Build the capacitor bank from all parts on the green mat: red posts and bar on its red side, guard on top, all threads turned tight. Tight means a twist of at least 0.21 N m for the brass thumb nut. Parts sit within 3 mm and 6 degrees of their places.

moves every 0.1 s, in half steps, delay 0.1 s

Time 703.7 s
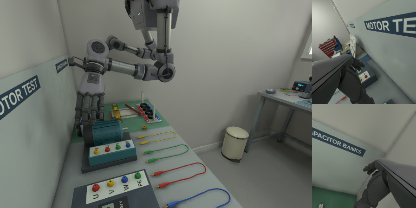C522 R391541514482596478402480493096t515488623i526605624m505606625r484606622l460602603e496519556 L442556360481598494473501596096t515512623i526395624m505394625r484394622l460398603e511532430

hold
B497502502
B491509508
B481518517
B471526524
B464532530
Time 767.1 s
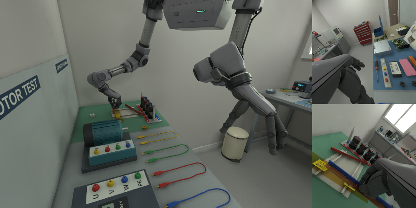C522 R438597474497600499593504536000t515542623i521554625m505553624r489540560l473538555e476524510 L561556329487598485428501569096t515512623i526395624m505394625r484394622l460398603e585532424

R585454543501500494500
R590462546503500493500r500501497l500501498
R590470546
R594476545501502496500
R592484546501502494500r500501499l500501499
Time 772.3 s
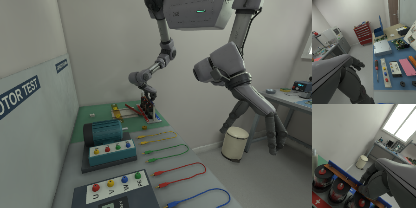C522 R492597502502599516589491544002t515539623i521557626m505555625r488543556l472540551e523516525 L561556329487598485428501569096t515512623i526395624m505394625r484394622l460398603e585532424

Rt500494501r500499505l501497505
Rr500499505l501498506
Rr500499505l500499505
Rr500499505
Rt499497501
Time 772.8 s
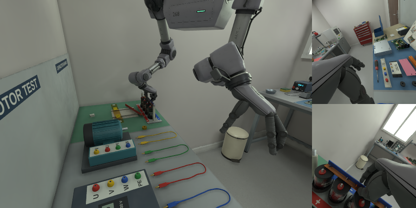C522 R492597502502599516589491544012t515534624i522561626m505561625r489540564l473538558e523516525 L561556329487598485428501569096t515512623i526395624m505394625r484394622l460398603e585532424

hold
R500494500
R500484498
R500470498t500499500
R500460498498500500500t500501500
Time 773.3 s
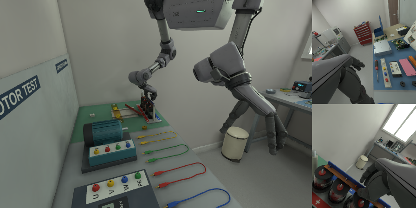C522 R492595501502599516589491544014t515531625i522561626m505561625r489540566l473538559e524515526 L561556329487598485428501569096t515512623i526395624m505394625r484394622l460398603e585532424

R500466500
R500484500
hold
hold
hold
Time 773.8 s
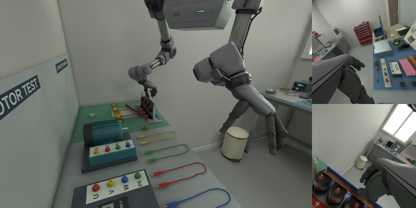C522 R492589501502599515589492544013t515532625i522561626m505561625r489540566l473538559e524513529 L561556329487598485428501569096t515512623i526395624m505394625r484394622l460398603e585532424

R495494515
R490484531
R482474551
R480470560
R482472551
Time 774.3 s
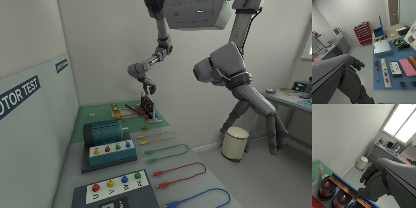C522 R489584511502599515589492544013t515532625i522561626m505561625r489540566l473538559e513504543 L561556329487598485428501569096t515512623i526395624m505394625r484394622l460398603e585532424

R489480535
R495492515
hold
R500500500
hold
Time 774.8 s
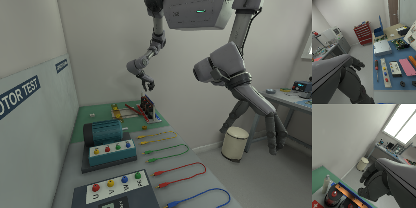C522 R487582515502599515589492544013t515532625i522561626m505561625r489540566l473538559e506497550 L561556329487598485428501569096t515512623i526395624m505394625r484394622l460398603e585532424

B499500499
B496503489
B489508473
B483513456
B478516444
B477517440
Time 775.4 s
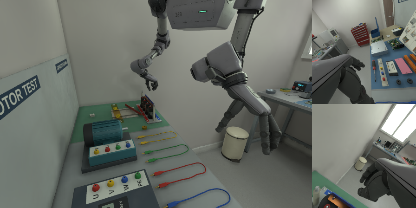C522 R500582522504599515593491536013t515532625i522561626m505561625r489540566l473538559e525497556 L556556330486598486435501576096t515512623i526395624m505394625r484394622l460398603e589532422

B478517444
B483513457
B490507475
hold
hold
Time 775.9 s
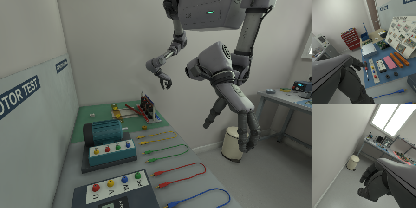C522 R522582532506599514598492520013t515532625i522561626m505561625r489540566l473538559e549497560 L547556333484598489448501585096t515512623i526395624m505394625r484394622l460398603e594532419

hold
hold
hold
hold
R496496499503504503500
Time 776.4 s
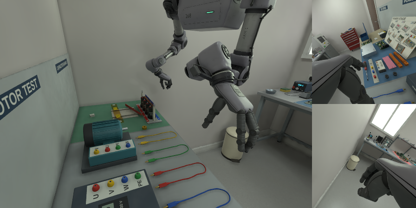C522 R521582532506599514597492521013t515532625i522561626m505561625r489540566l473538559e548497560 L547556333484598489447501585096t515512623i526395624m505394625r484394622l460398603e594532419

R489492498506508509500
R482494500509514512500
R477498499512520518500
R472500496513524522500
R472502494513526522500
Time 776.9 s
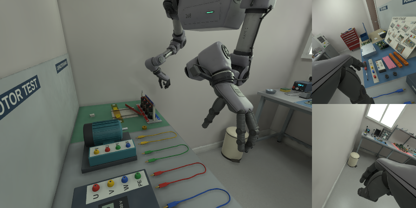C522 R516581531495597523600503506013t515532625i522561626m505561625r489540566l473538559e546496562 L547556333484598489447501585096t515512623i526395624m505394625r484394622l460398603e594532419

R471504496513526522500
R472506496511528522500
R474506495511528522500
R472504494511528522500
R472506492509528523500
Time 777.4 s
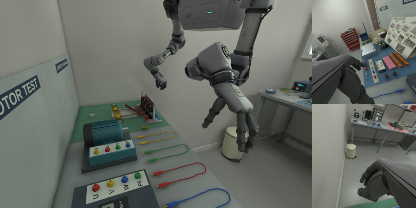C522 R508582531484592536595524482013t515532625i522561626m505561625r489540566l473538559e544497562 L547556333484598489447501585096t515512623i526395624m505394625r484394622l460398603e594532419

R472506494509530523500
R472506494507530523500
R472506492507530521500
R472506492505530522500
R472506492505530522500
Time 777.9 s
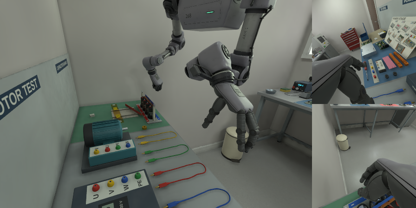C522 R500583529477585548580544459013t515532625i522561626m505561625r489540566l473538559e544499561 L547556333484598489447501585096t515512623i526395624m505394625r484394622l460398603e594532419

R472506494505530522500
R472506492502530520500
R471506490502530520500
R471506490500532520500
R473508489500532520500
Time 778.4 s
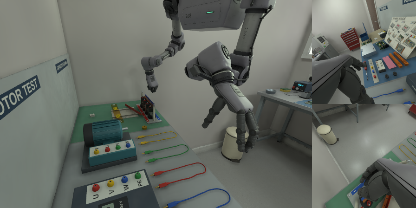C522 R493585527477579557555558440013t515532625i522561626m505561625r489540566l473538559e543501559 L547556333484598489447501585096t515512623i526395624m505394625r484394622l460398603e594532419

R472506492500530520500
R471506488498532521500
R469506488496530519500
R469508488496530519500
R471508488496530519500
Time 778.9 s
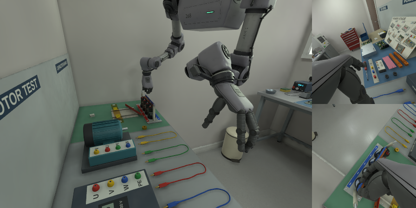C522 R484587524481576562524565428013t515532625i522561626m505561625r489540566l473538559e542503557 L547556333484598489447501585096t515512623i526395624m505394625r484394622l460398603e594532419

R470508486494532520500
R468506486492532520500
R468508484492532520500
R468508484492530518500
R468508484490530519500
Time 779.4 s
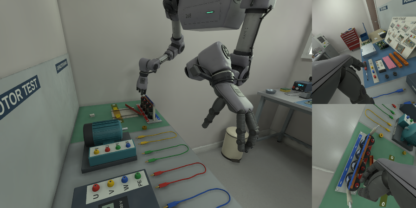C522 R476589520486577562491561421013t515532625i522561626m505561625r489540566l473538559e542506554 L547556333484598489447501585096t515512623i526395624m505394625r484394622l460398603e594532419

R466508485490530519500
R468510482487530517500
R468512482485530517500
R468512482485530517500
R468514482485528517500
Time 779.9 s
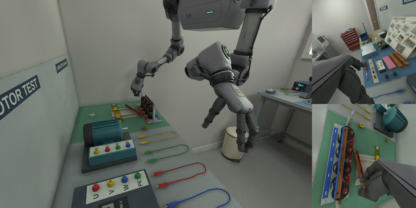C522 R468592516490582556459548422013t515532625i522561626m505561625r489540566l473538559e542510550 L547556333484598489447501585096t515512623i526395624m505394625r484394622l460398603e594532419

R465516479483528518500
R465518479481528518500
R469524478481526516500
R471532478479526515500
R475546477480524512500
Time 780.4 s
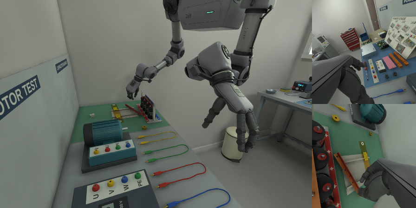C522 R459598509490590543434526430013t515532625i522561626m505561625r489540566l473538559e541515544 L547556333484598489447501585096t515512623i526395624m505394625r484394622l460398603e594532419

R482554481484518510500
R491552486487510507500
R501540494
R502522500
R502506500
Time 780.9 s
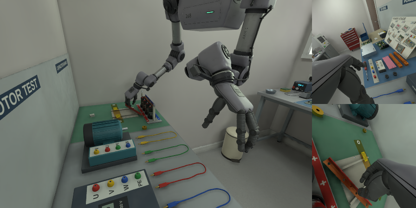C522 R456610506489593536427517434013t515532625i522561626m505561625r489540566l473538559e541520536 L547556333484598489447501585096t515512623i526395624m505394625r484394622l460398603e594532419

R500500500500500500500
hold
R500502500
R497514505
R495528507
R496534509
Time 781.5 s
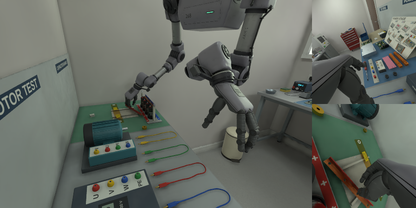C522 R456613507489593536427517434013t515532625i522561626m505561625r489540566l473538559e540521535 L547556333484598489447501585096t515512623i526395624m505394625r484394622l460398603e594532419

R497530507
R499518504
hold
hold
hold
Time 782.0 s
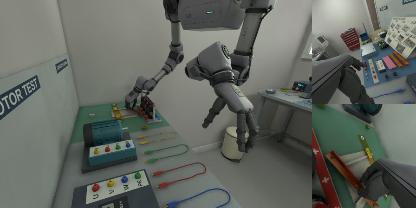C522 R456617508489593536427517434013t515532625i522561626m505561625r489540566l473538559e539522533 L547556333484598489447501585096t515512623i526395624m505394625r484394622l460398603e594532419

hold
Rt500503500i500497500m500499500
Rt500506500i499494500m500495500
Rt500506499
Rt500506499i499494499m500495500
R500498500t500502500i499494500m500495500
R500482500t501500500i500499500m500495500
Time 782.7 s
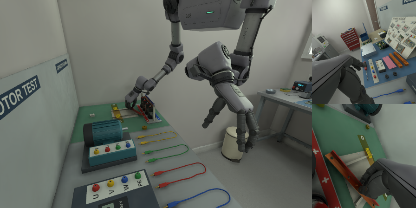C522 R456617508489593536427517434002t515538624i521555626m505555625r489540566l473538559e539522534 L547556333484598489447501585096t515512623i526395624m505394625r484394622l460398603e594532419

R502464500t501507498i500496498m500498499
R508438500498506502500t502519492i499490494m500494495r500500497l500500498
R520420500495512505500t504531485i499485492m500487492
R540412497494516510500t505532484i499483491m500486493r500500497l500500497
R560416493492522512500t505529485m500488494r500500497
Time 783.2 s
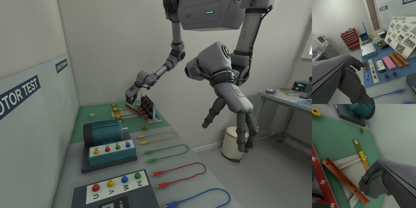C522 R459602507488593534423513438000t514545622i521552625m505549623r489540563l473538557e546515543 L547556333484598489447501585096t515512623i526395624m505394625r484394622l460398603e594532419

R578430491491526514500r500500497l500500498
R586440492491528516500r500500497l500500498
R580462491491526516500t504524488i499483493m500490495r500501497l500500498
R561482491493522514500t502515492i499488495m500495497r500501497l500501498
R538500496496516509500t501507496i499493497m500499499r500501497l500501498
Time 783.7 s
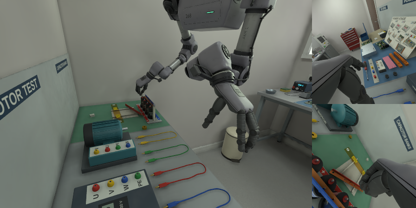C522 R478586505483594530410498457000t515546622i521553626m505549624r488541559l473538554e570505540 L547556333484598489447501585096t515512623i526395624m505394625r484394622l460398603e594532419

R516512499497508505500t500498499i500498499m500503501l500501498
R504514499t500498500i500499500r500501498l500501498
R500508500r500501501l500501500
Rm500501501r500500503l500500501
Rt500501500l500500502
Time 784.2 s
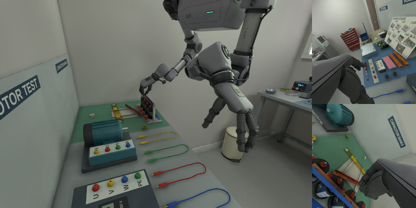C522 R481588505482594530408494462000t514542623i521553626m505551624r488542557l472539552e571504539 L547556333484598489447501585096t515512623i526395624m505394625r484394622l460398603e594532419

Rr500499502l500499502
R502500500500502500500i500498499r500499502
Rt500502500m500499500
Rl500500501
R498500500500498500500
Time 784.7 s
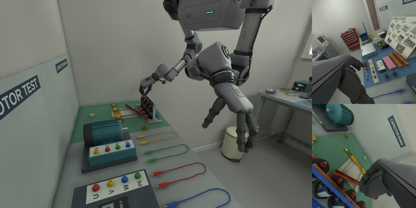C522 R482588505482594530407494463000t514542623i521552626m505552625r488541560l473538554e572504538 L547556333484598489447501585096t515512623i526395624m505394625r484394622l460398603e594532419

R490498500500494498500t501499500i500501500m500502500r500500501l500500502
R480498502499490494500t501494500i501507501m500506500r500499504l500499503
R455506501498482490500t500490500i501508500m500509500r500499505l500499504
R433520504499474488500t500492501i501507500
R419540505499472488500r500500502l500500502
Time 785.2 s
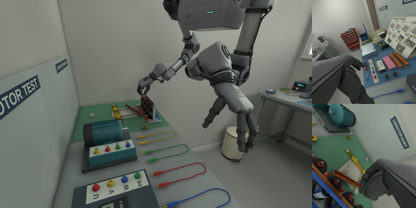C522 R475589505484595527412498453008t515535623i521559626m505559625r489540565l473538558e561507544 L547556333484598489447501585096t515512623i526395624m505394625r484394622l460398603e594532419

R417560506499472488500
R430570507500476490500
R448574507500482492500
R473562506501488494500
R490542502
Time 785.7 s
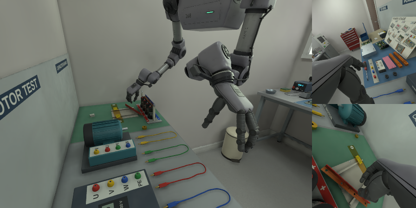C522 R457606506487596524424506435014t515532624i522561626m505561625r489540566l473538560e541516542 L547556333484598489447501585096t515512623i526395624m505394625r484394622l460398603e594532419

R498520502500498498500
R500508502
hold
hold
R500514500500500502500
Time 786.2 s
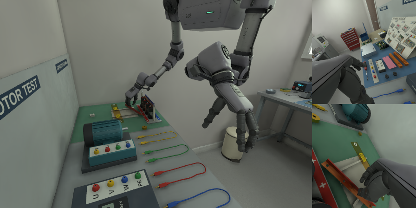C522 R456610507488597523425507434014t515532624i522561626m505561625r489540566l473538560e540517541 L547556333484598489447501585096t515512623i526395624m505394625r484394622l460398603e594532419

R498528502502500502500
R497532505
R497528505
R498518502
hold
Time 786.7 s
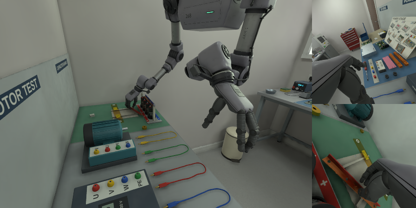C522 R456617508488596524425507434014t515532624i522561626m505561625r489540566l473538560e539520537 L547556333484598489447501585096t515512623i526395624m505394625r484394622l460398603e594532419

hold
hold
Rt500504500i500495499m500497500
Rt500505500i499493499m500495500
Rt500505500m500495500
Rt500505500i500496500m500495500
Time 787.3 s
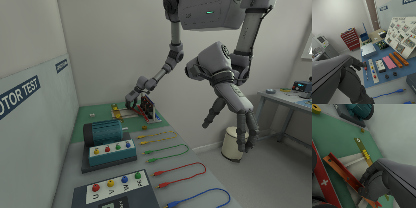C522 R456617508488596524425507434005t515536624i521556625m505557625r489540566l473538560e539520537 L547556333484598489447501585096t515512623i526395624m505394625r484394622l460398603e594532419

Rt500503500i500496500m500495500
Rt501500500m500497500
Rt502512496i500495498m500496497r500500499l500500499
Rt503525489i499490495m500491494r500500497l500500497
Rt504533483i499486493m500487492
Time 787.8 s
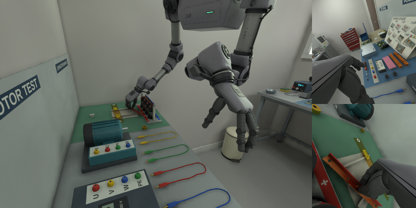C522 R456617508488596524425507434000t515539624i521553625m505553625r489540565l473538559e539520537 L547556333484598489447501585096t515512623i526395624m505394625r484394622l460398603e594532419

Ri499485493r500500497l500500498
R500490500t505530485i499484492m500486492r500500497l500500498
R500474500l500500498
R504452501498502502500r500500497l500500498
R510428500498506502500
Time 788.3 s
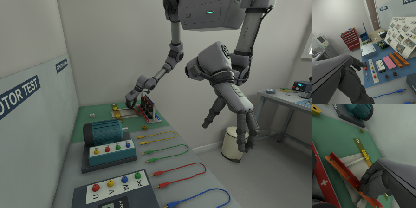C522 R456613508487596524425507434000t515541623i521553625m505553624r489540561l473538555e540518540 L547556333484598489447501585096t515512623i526395624m505394625r484394622l460398603e594532419

R526414496497512503500r500501497l500501498
R546412494495518505500
R568424491495524507500
R580436491495526507500i499483492r500501499l500501498
R581450489493528508500
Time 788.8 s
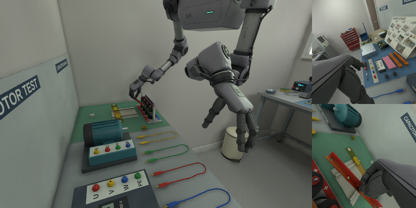C522 R467592506486596523416501446000t515541623i521553625m505553624r488541557l473539553e556506548 L547556333484598489447501585096t515512623i526395624m505394625r484394622l460398603e594532419

R574468490493528508500
R554488492495522507500r500501499l500501499
R528506496499512504500
R508514500
R500510500498502500500
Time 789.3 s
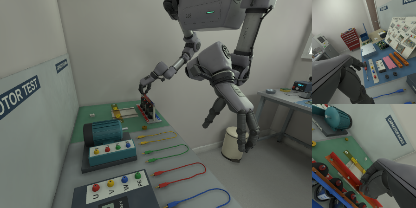C522 R481587505485596522407494463000t515541623i521553625m505553624r488543556l472540551e569503542 L547556333484598489447501585096t515512623i526395624m505394625r484394622l460398603e594532419

R502506502
hold
R500500500
hold
hold
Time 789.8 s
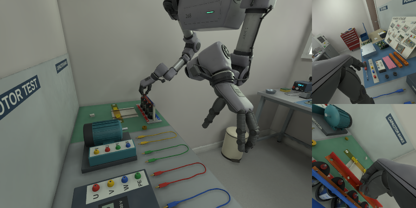C522 R481589505485596522407494463000t515541623i521553625m505553624r488543556l472540551e569503542 L547556333484598489447501585096t515512623i526395624m505394625r484394622l460398603e594532419

R500504500502498498500
R500510500501498496500
R500514500501498496500
R500516500501496496500
R500518500501496494500
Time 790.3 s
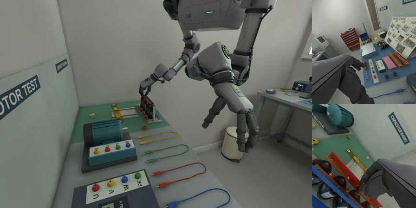C522 R482592505488597522408497461000t515541623i521553625m505553624r488543556l472540551e568505541 L547556333484598489447501585096t515512623i526395624m505394625r484394622l460398603e594532419

R500516500
R500514500502498498500
R500516502
R500516500500500498500
R500516500
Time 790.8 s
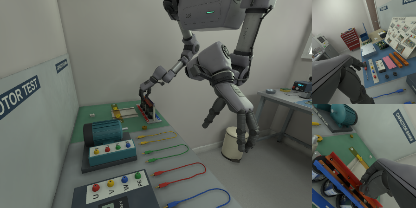C522 R482596505490597523408500460000t515541623i521553625m505553624r488543556l472540551e567507540 L547556333484598489447501585096t515512623i526395624m505394625r484394622l460398603e594532419

R500512500
hold
hold
R500492500
R500484500
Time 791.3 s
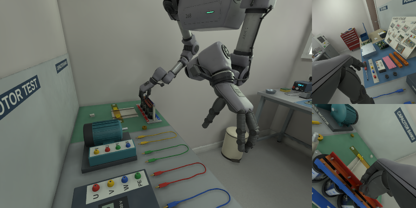C522 R482597505490597523408500460000t515541623i521553625m505553624r488543556l472540551e566507540 L547556333484598489447501585096t515512623i526395624m505394625r484394622l460398603e594532419

R500478500
R500480500
R500486500
hold
hold
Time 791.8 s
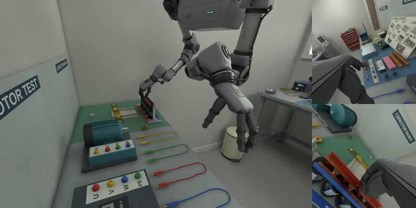C522 R482593505490597523408500460000t515541623i521553625m505553624r488543556l472540551e568505541 L547556333484598489447501585096t515512623i526395624m505394625r484394622l460398603e594532419

R500498500
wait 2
R500506500
R500512500
R500512498498500500500
R500510500t504529485i499482491
R500508500
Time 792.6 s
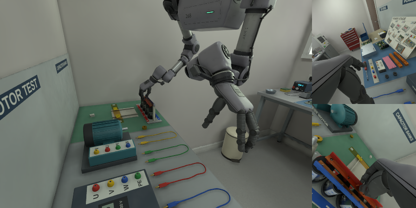C522 R482596505490597522408500460000t514541623i521553625m505553624r488543556l472540551e567506540 L547556333484598489447501585096t515512623i526395624m505394625r484394622l460398603e594532419

R500504500
hold
hold
R500504500
R500510500
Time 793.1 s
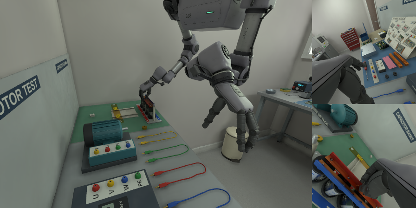C522 R482596505490597522408500460000t514541623i521553625m505553624r488543556l472540551e567507540 L547556333484598489447501585096t515512623i526395624m505394625r484394622l460398603e594532419

hold
R500502500
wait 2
Rt502515494i499491496m500493497
Rt499500500i500499500m500499500
Rt500499500i500501500m500501500
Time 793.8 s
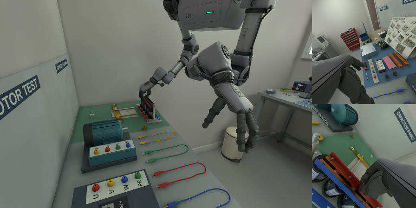C522 R482597505490597522408500460000t514540624i521553625m505553625r488543556l472540551e566507540 L547556333484598489447501585096t515512623i526395624m505394625r484394622l460398603e594532419

hold
Rt500500499i500501500m500501500
Ri500501500m500501500
Rt500496500i500505500m500505500
Rt501494501i501506500m500506500r500498505l500499504
Rt501493501i500504500r500499505l501497505
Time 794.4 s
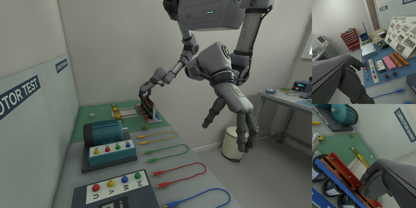C522 R482598505490597522408500460006t514537623i521558625m505557625r488543556l472540551e566507540 L547556333484598489447501585096t515512623i526395624m505394625r484394622l460398603e594532419

Rt501494501r500499505l501498506
Rt500498500r500499505l500499505
Rt500501500r500499505
Rl500500502
hold
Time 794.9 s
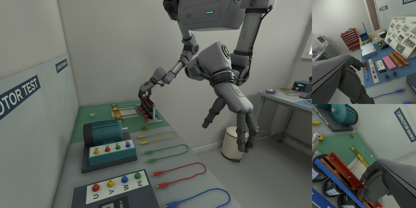C522 R482598505490597522408500460014t515532624i522561625m505561625r489540565l473538559e566507540 L547556333484598489447501585096t515512623i526395624m505394625r484394622l460398603e594532419

R500492500
R502478498
R503462495
R503446495
R502448498
